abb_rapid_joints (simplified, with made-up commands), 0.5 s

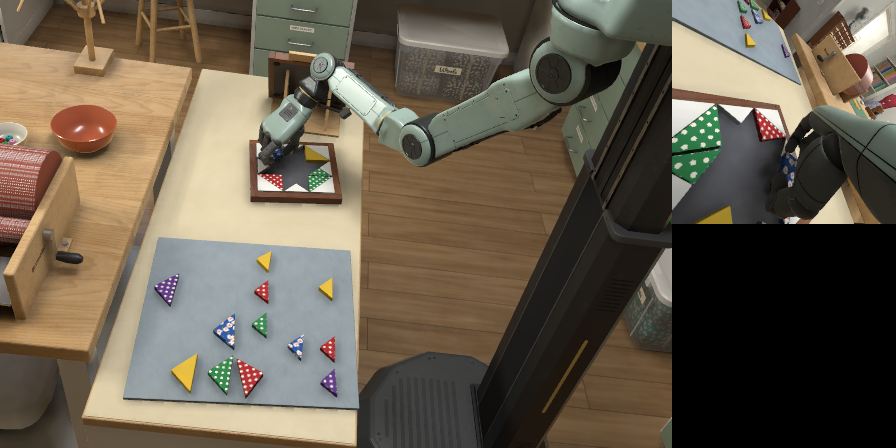R joints 48 33 61 38 -88 -101, 578 -369 42, 16 -13 -98, 65 76 0, 22, tips 22 27 129, 22 84 131, 8 53 81, -13 50 71. Torso joints 671. Base. Camera 514 1056 1169, -6 -73 -68, -99 -4 13
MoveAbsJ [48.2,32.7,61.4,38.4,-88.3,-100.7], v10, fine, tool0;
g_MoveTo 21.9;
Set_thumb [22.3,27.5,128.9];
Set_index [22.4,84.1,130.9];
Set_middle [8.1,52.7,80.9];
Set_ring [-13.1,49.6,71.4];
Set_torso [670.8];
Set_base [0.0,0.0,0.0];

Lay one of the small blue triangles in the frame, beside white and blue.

MoveAbsJ [48.4,33.3,59.8,38.4,-87.8,-102.0], v20, fine, tool0;
g_MoveTo 7.0;
Set_thumb [22.2,29.2,127.9];
Set_index [22.7,80.7,129.3];
Set_middle [8.1,52.7,81.6];
Set_ring [-13.1,49.6,71.9];
Set_base [0.2,0.0,0.0];
